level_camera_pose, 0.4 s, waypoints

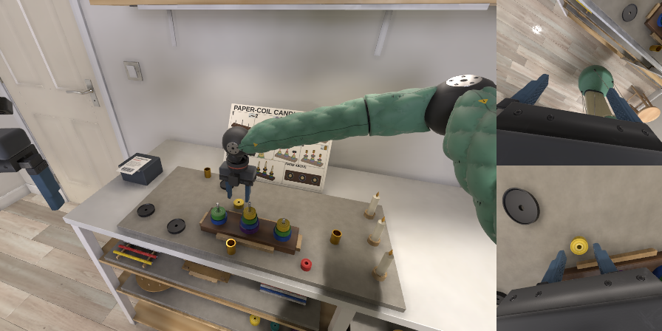R -31 523 602, 0 100 0, 95 0 -30, 52. L -374 259 282, 0 100 0, 100 0 4, 110. Camera 585, 0 55 83, 100 0 0
R492631400500600500595500470052 L407565320500600500600500504110

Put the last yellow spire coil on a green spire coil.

R492638401500600500595500470052 L406565321
